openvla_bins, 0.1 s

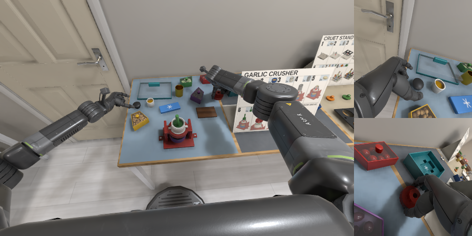R 258 -148 830, 0 60 80, 82 -46 34, 66, tips 15 7 124, 23 89 126, 6 87 125, -10 40 66, -21 39 59. L -262 -94 726, 67 8 74, 49 71 -52, 52, tips 15 -1 124, 15 -92 126, 6 -44 74, -10 -40 66, -22 -39 60. Base. Head -5 53. Camera 598, 0 -59 -81

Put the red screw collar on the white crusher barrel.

128 128 128 128 128 128 176 128 128 128 128 128 128 128 128 128 128 128 128 128 128 128 128 128 128 128 128 128 137 128 128 128 128 128 128 128 128 128 128 128 128 128 128 128 128 128 128 128 128
